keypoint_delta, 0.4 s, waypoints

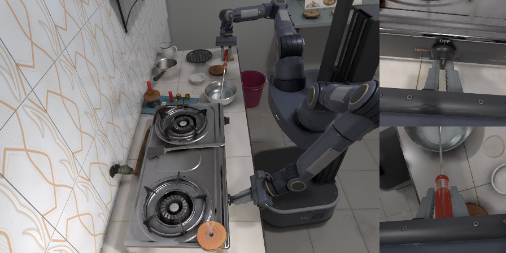R 116 779 1339, -8 93 -35, -97 1 25, 25. L 76 867 514, -82 57 4, 5 1 100, 10. Base. Camera 932, -8 69 72, 99 11 0

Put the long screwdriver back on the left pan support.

R508464532473497497521496485 L510491498502501528498498468 B500500500
